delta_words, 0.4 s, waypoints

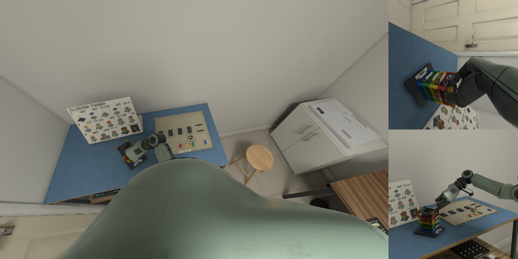R -390 785 329, -54 69 48, -67 0 -74, 12, tips 19 34 148, 21 78 150, 8 52 89, -14 48 80. Base. Camera 941, 0 85 53, 100 0 0

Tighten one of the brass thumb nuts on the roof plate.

R right 1 down 1 away 2 ccw 17 tipright 1 close 1t500499500i500500500m500500500r500500500
